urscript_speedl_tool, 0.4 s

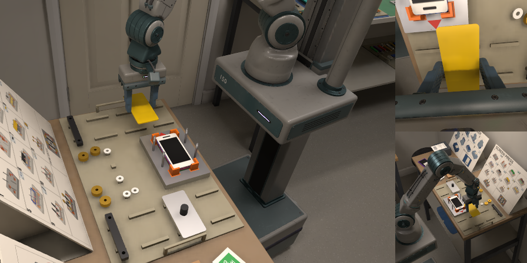R -63 650 819, 0 100 0, -89 0 -46, 57. Base. Camera 746, 9 66 75, 99 -14 0

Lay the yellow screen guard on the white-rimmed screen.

speedl(in_tool([0.231, -0.070, -0.002, 0.00, 0.00, 0.00]), a=5)
rq_move(129)
set_base([0.000, 0.000, 0.000])
